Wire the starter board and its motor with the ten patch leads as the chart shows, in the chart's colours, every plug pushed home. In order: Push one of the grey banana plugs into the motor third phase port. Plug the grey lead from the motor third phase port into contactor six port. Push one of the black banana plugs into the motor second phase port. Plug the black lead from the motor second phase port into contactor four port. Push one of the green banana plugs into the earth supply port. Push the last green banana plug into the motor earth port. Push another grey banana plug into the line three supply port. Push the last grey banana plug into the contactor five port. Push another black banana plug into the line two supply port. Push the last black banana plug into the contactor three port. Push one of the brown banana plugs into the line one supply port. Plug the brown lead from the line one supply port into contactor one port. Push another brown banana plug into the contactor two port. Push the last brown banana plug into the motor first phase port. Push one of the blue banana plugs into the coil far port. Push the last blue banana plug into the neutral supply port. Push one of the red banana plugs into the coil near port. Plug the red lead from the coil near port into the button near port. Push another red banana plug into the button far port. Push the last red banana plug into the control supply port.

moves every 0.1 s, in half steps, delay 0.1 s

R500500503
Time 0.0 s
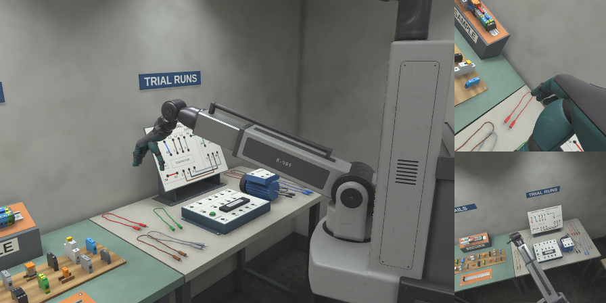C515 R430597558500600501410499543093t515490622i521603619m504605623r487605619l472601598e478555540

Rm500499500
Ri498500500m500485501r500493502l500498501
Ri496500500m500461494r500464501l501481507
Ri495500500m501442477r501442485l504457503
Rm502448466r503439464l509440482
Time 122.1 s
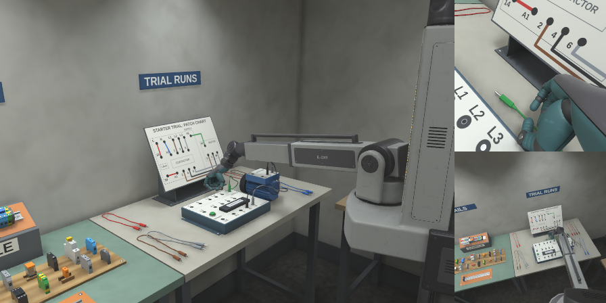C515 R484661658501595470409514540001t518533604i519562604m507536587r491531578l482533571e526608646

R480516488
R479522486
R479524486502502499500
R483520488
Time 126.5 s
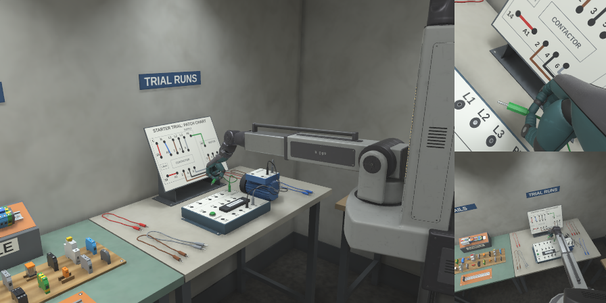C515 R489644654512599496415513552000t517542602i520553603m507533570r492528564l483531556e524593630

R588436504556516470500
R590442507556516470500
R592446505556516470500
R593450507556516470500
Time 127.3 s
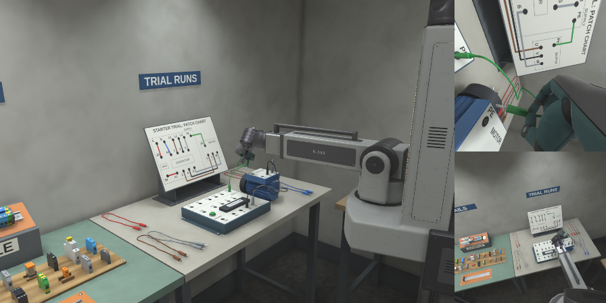C515 R528621659551566556431493572000t518542602i520553603m507533570r492528564l483531556e542587597

R532524505
R514522504t501504498i501495497
R503508503500500497500t501502499i501497498m500500501
R498502501t500501500m500500503r499501500l501500503
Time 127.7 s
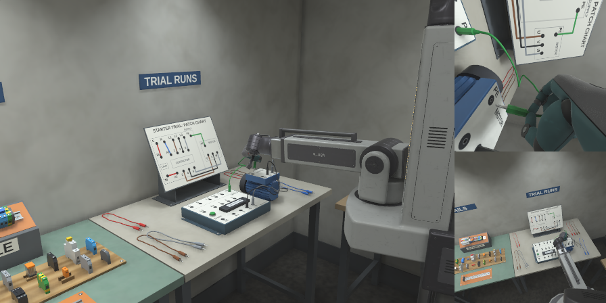C515 R535623659554561558432490573000t518542602i520553603m507533570r492528564l483531556e547592595

Rm500500504r499501501l500500504
Rm500500504r499501502l500501505
Rm500501503
Rm500501503r500500501
R498502501i500497498
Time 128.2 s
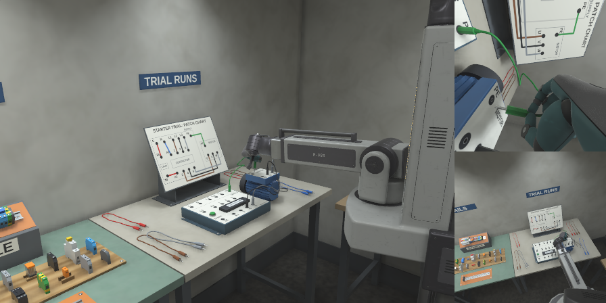C515 R535623659554560558432491573000t517541603i520553603m507533575r491529568l483531560e547592595

Rl501500502
hold
hold
hold
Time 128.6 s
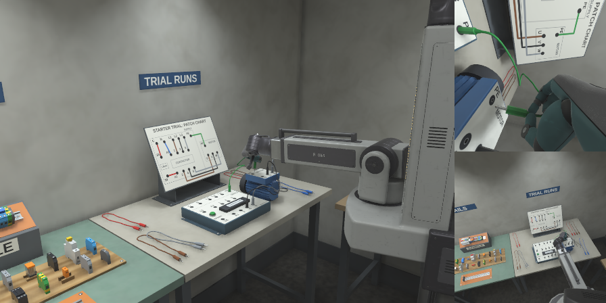C515 R535624659554560558432491573000t517541603i520554603m507534576r492529569l483531561e547592595

hold
R498502504505502506500
R499504506511504514500
R501506507514506517500
R501506507514504514500
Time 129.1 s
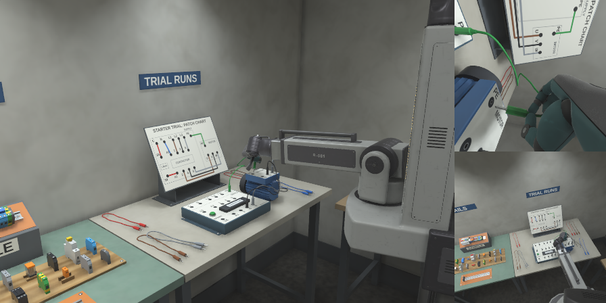C515 R535624660552561560434485573000t517541603i520554603m507534576r492529569l483531561e548594594

hold
hold
hold
hold
R499504498501502502500
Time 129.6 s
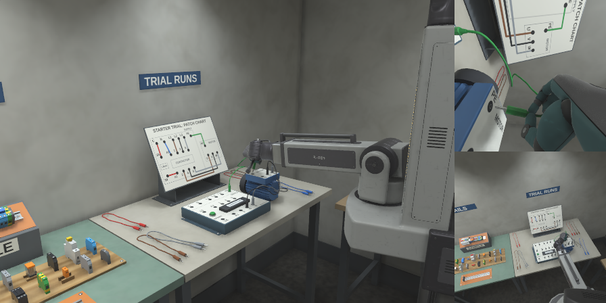C515 R535625661549560563436476573000t517541603i520554603m507534576r492529569l483531561e549596594

R500508497
R499510498
R498508501
R498508501
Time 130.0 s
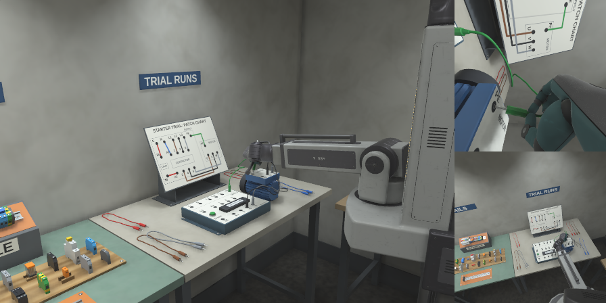C515 R535626660549560563437475573000t517541603i520554603m507534576r492529569l483531561e548598593

R499506498
R495502497495500504500
R491498492492500506500
R490500490492500506500
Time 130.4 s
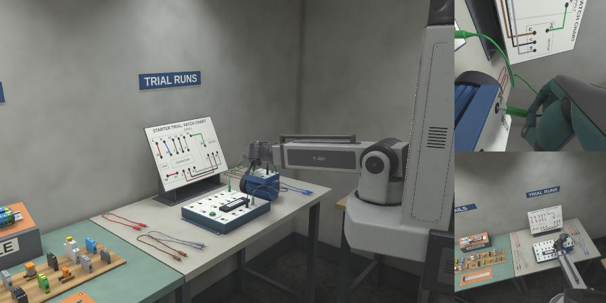C515 R534627660548562562437475574000t517541603i520554603m507534576r492529569l483531561e548598593

R490502490492500506500
R491506492491500508500t501502499
R491508492492500506500t502503499m500499498r500500497l501500500
R496508498494500502500i501495497m500499497l501500498
